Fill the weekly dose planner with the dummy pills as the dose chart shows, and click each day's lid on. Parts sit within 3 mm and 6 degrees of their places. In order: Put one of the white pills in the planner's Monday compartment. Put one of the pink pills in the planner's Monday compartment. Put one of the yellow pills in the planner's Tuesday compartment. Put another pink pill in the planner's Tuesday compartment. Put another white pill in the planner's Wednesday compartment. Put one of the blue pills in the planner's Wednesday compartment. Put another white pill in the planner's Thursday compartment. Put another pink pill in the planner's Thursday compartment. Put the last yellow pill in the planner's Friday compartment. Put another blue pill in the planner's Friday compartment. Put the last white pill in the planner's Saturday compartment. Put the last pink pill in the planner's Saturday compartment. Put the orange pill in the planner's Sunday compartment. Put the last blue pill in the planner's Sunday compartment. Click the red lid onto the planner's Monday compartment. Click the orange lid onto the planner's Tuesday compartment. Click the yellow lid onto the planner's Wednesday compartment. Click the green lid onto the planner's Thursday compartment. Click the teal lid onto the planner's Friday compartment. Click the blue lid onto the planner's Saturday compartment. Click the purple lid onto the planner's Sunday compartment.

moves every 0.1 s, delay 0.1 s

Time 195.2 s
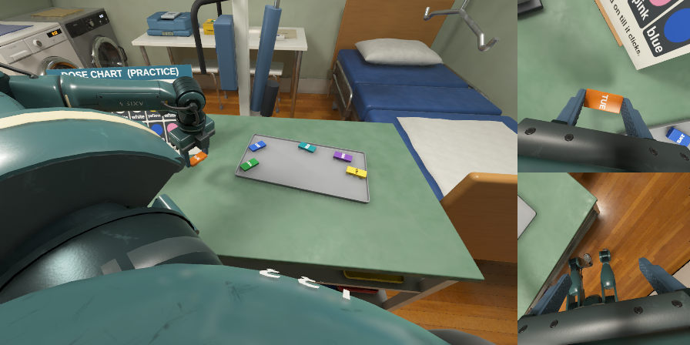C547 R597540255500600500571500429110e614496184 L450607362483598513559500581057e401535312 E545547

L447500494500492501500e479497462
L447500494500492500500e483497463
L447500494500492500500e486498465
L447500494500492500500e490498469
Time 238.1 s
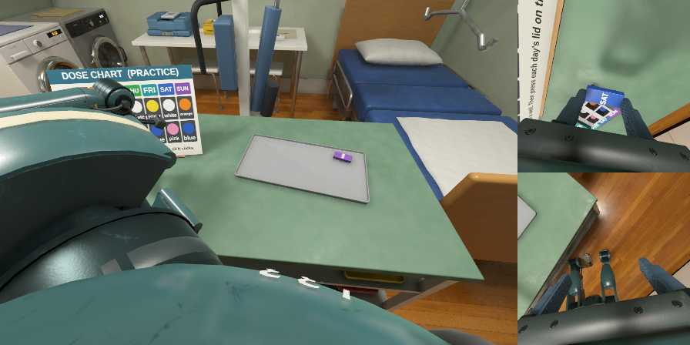C547 R597540255500600500571500429110e614497184 L409608349480598495523500403057e390536283 E545547

L457500495500524501500e497496475
L466501496500519501500e498499480
L476502498500513500500e499500488
L488502499500507500500e499501494
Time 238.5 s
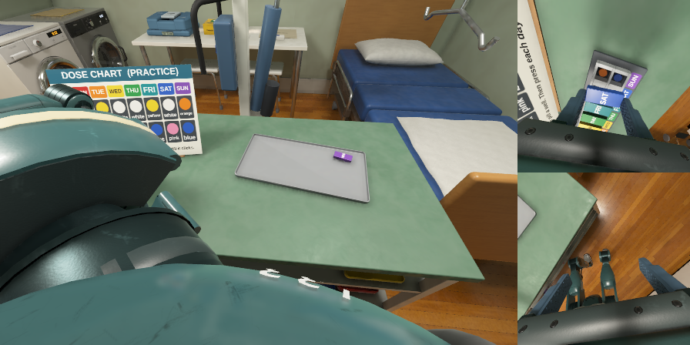C547 R597540255500600500571500429110e614497184 L392608347479598502491500400057e389534275 E545547

L496501500e500501498
L500500500
hold
hold
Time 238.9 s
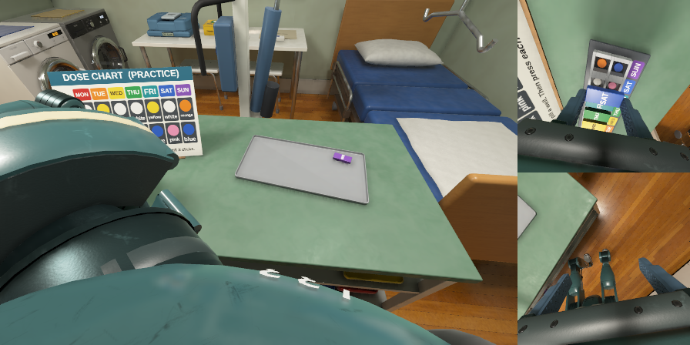C547 R597541255500600500571500430110e615497184 L390610346479598503487500401057e389536274 E545547

hold
L500508500
L500516501499500500500
L500515501
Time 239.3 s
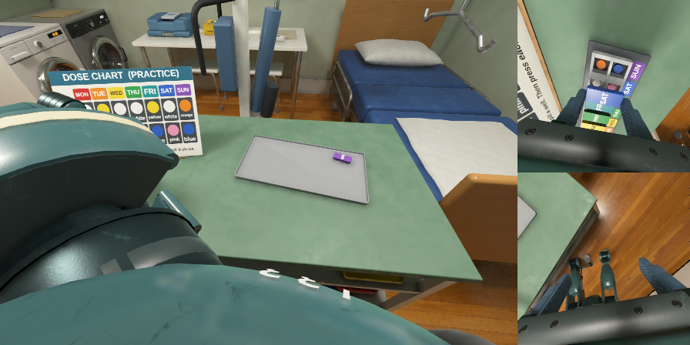C547 R597541255500600500571500429110e615497184 L390613347479598502487499401057e389536275 E545547

L500511501
L500509500
L500508500
L500507500
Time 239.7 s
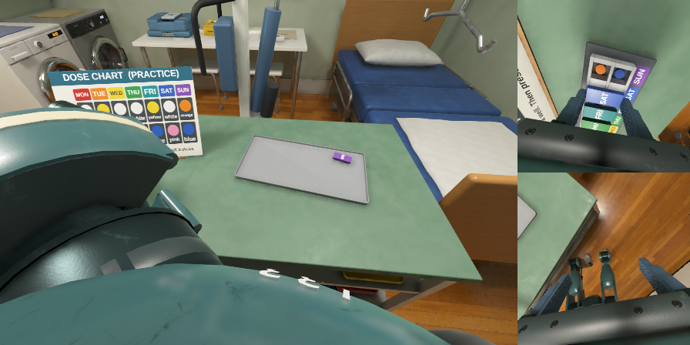C547 R597541255500600500571500429110e614497184 L389616347479598502487499401057e389537277 E545547

hold
hold
L500503500e500505498
L500499500
L500498500
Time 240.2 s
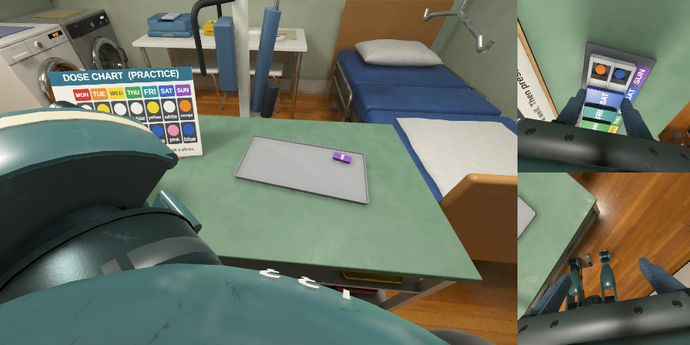C547 R597541255500600500571500429110e615497184 L389616347479598502487499401057e389537276 E545547

hold
hold
L500498500501500500511
hold
hold
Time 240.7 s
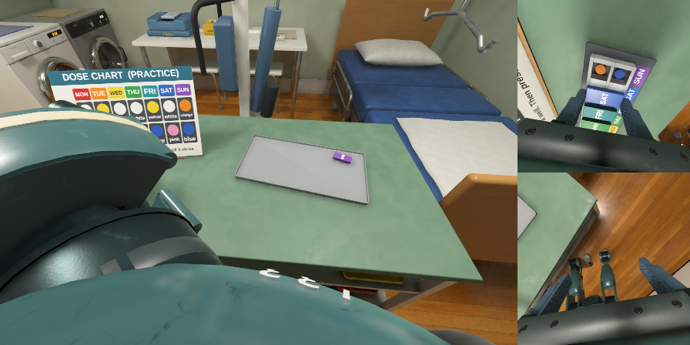C547 R597541255500600500571500429110e615497184 L390615347478598502487499401065e389537276 E545547

hold
L501496500
L501488500
L507487501499499499500
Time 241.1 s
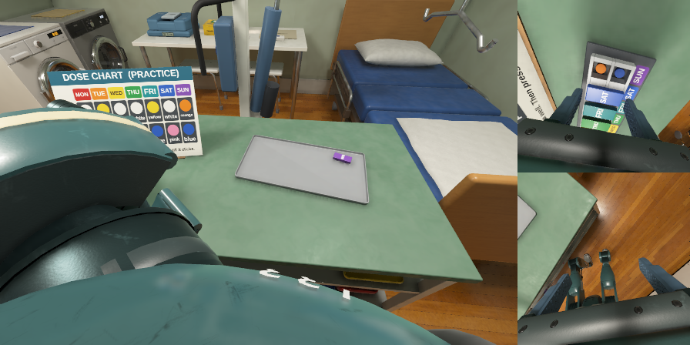C547 R597541255500600500571500429110e615497184 L390614347479598503487500401068e389536275 E545547

L519494502499496498503
L533499505500493498500e501503512
L545500507500491497500e502506518
L553500508500490496500e504508525
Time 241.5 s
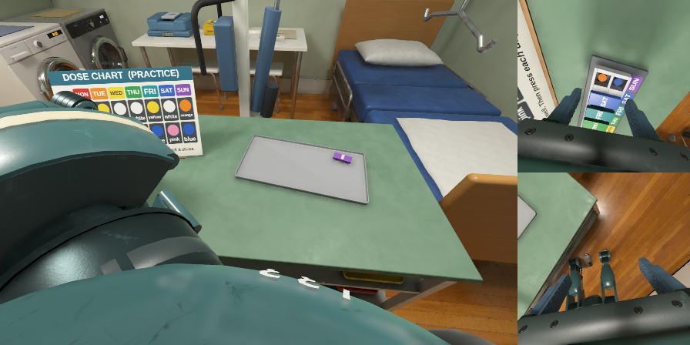C547 R597541255500600500571500429110e615497184 L400611348481598501495500400071e390537280 E545547

L556500508500489496500e505506528
L556500507500489496500e507506530
L556500507500489496500e510505534
L556500508500489496500e512502536
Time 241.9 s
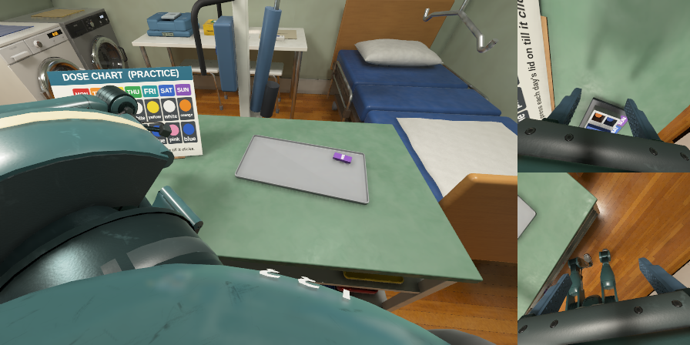C547 R597541255500600500571500429110e615497184 L424611352487599498511500401071e393540294 E545547

L556500508500489496500e514503536
L555500508501489496500e517503536
L556500508501489496500
L556500508501489496500
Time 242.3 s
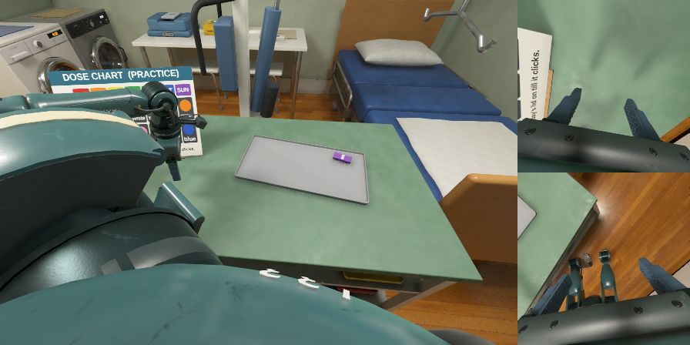C547 R597541255500600500571500430110e615497184 L449611356492600498527500404071e400540310 E545547

L556500508501488496500
L556500507501488496500
L556500508502489496500
L556500508502489496500
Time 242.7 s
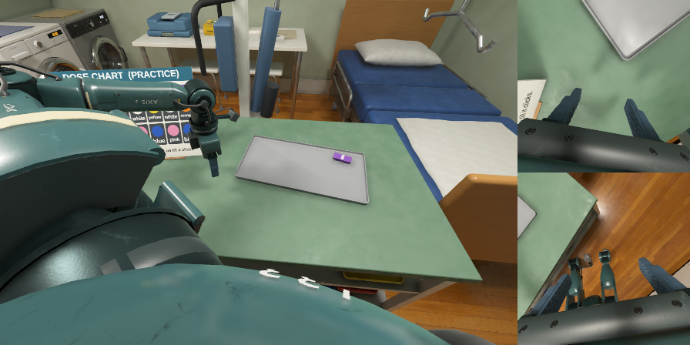C547 R597541255500600500571500429110e615497184 L473611359498600499543500410071e413538327 E545547

L555500508502489496500
L555500507502489496500
L556500508502489496500
Re500501500 L556500508502489496500e545494523
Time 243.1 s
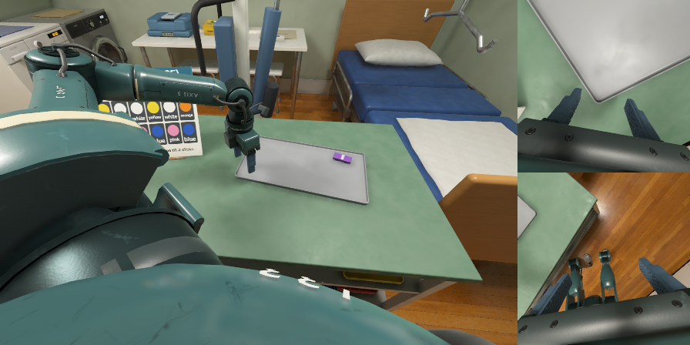C547 R597541255500600500571500429110e615497184 L497611363503600502558500419071e431536339 E545547

L556500508503489497500
L556499508503489497500
L556500507503489497500
L555500508503489497500
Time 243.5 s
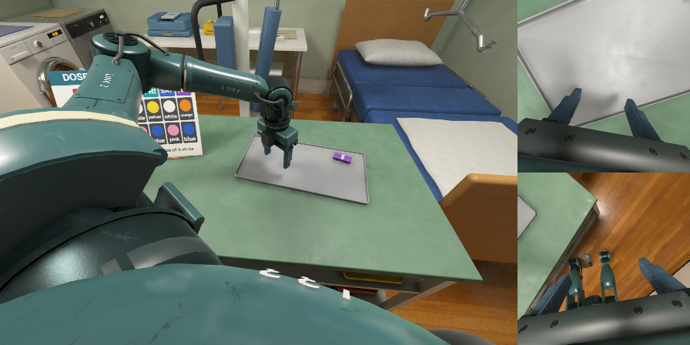C547 R597541255500600500571500429110e615497184 L522611367506600506571500430071e452535347 E545547

L556500508503489497500
L556500508503489497500
L556500508504489497500e553500497
L553500508504489498500
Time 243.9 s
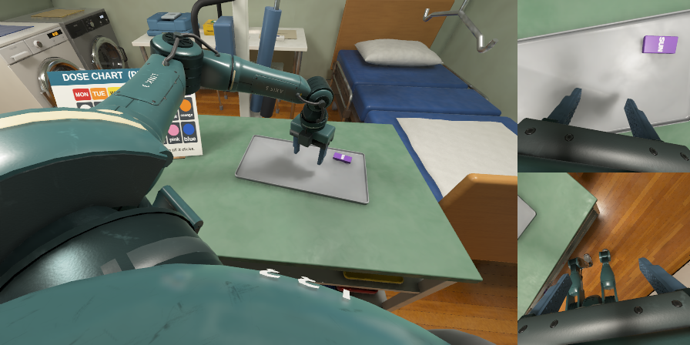C547 R597541255500600500571500429110e615497184 L547611371509599512582500443071e475536347 E545547

L550499508503490498500
L542503506503492498500
L531507505503494499500
L518508504502496499500
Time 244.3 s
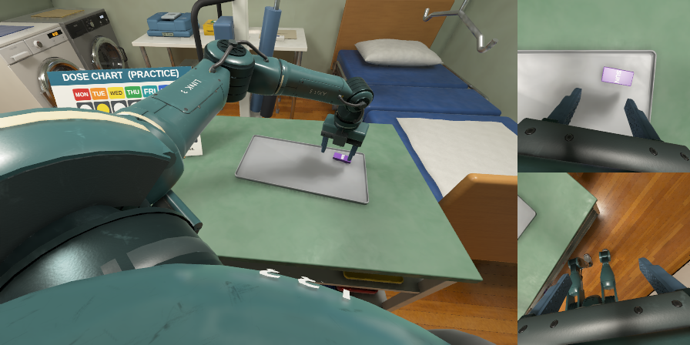C547 R597541255500600500571500429110e615497184 L567612373509598518589500455071e495539343 E545547

L507504502
hold
hold
hold
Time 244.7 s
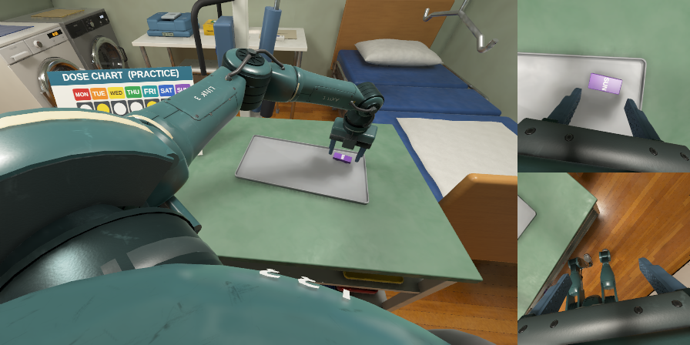C547 R597541255500600500571500429110e615497184 L570614374509598519590500457071e497540342 E545547

L504506510
L508513518
L507516514
L503513506500500500490
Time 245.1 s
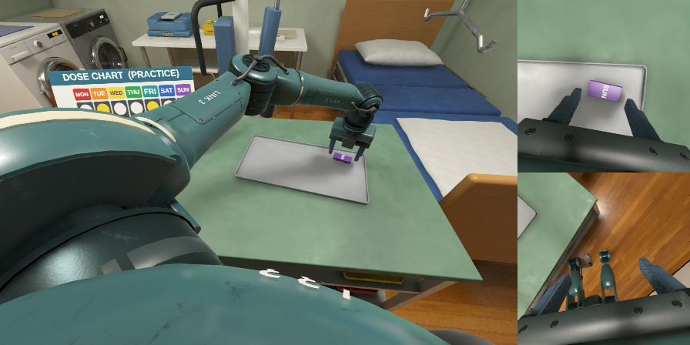C547 R597541255500600500571500429110e615497184 L572617379509598519590500457071e502544339 E545547

L500508502
L500504501
hold
hold
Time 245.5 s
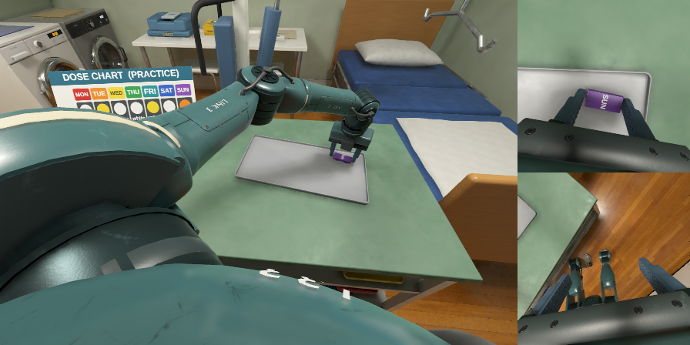C547 R597541255500600500571500429110e615497184 L572620380509598519590500457061e503545338 E545547

L500500500500500500460
L500500500500500500460
L500500500500500500490
L500500500500500500490
